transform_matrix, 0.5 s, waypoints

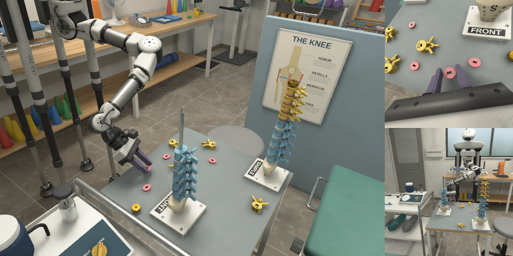R 778 -160 758, 62 30 -72, 43 -90 0, 32. Base. Camera 1281 -673 1407, -44 70 -56, 83 56 5
matrix: 0.654 0.432 0.621 0.778 0.311 -0.902 0.299 -0.160 0.690 -0.002 -0.724 0.758; gripper: 0.032
base: 0.000 0.000 0.000

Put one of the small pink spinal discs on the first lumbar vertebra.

matrix: 0.706 0.242 0.666 0.849 0.173 -0.970 0.169 -0.225 0.687 -0.004 -0.727 0.921; gripper: 0.027
